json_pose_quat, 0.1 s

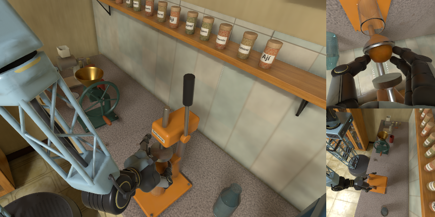R 565 -476 218, 78 24 -57, -8 96 28, 52, tips 0 -39 175, 30 39 178, 0 36 178, -30 95 176. Camera 277 -759 799, 54 55 -64, 76 -64 9
{"arm": {"position": [0.565, -0.476, 0.218], "rotation": [0.437, 0.025, 0.887, 0.147], "gripper": 0.052, "thumb": [0.000, -0.039, 0.175], "index": [0.030, 0.039, 0.178], "middle": [0.000, 0.036, 0.178], "ring": [-0.030, 0.095, 0.176]}}

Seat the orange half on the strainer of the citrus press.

{"arm": {"position": [0.565, -0.477, 0.215], "rotation": [0.435, 0.027, 0.887, 0.150], "gripper": 0.054, "thumb": [0.000, -0.041, 0.175], "index": [0.030, 0.038, 0.178], "middle": [0.000, 0.035, 0.178]}}
